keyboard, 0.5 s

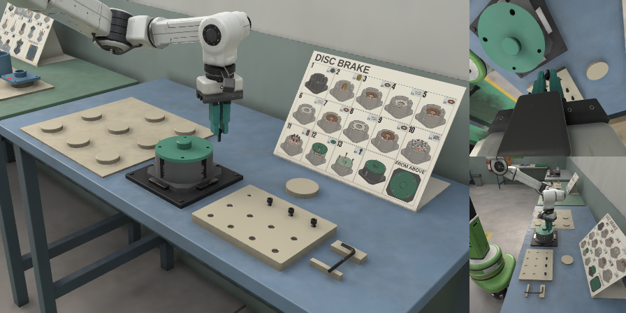R -22 495 1181, 1 100 0, 91 -1 41, 12. Base. Camera 641, 1 43 90, 100 -3 0

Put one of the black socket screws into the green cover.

> a22 f21 w23 q14 x12
